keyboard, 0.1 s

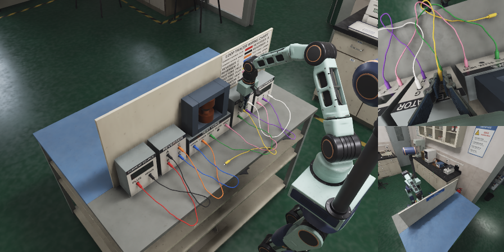R 287 1137 1296, -4 100 4, -75 -1 -66, 11. Base. Camera 2096, 0 70 71, 100 0 0

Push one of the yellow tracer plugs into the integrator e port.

> a3 w3 x11
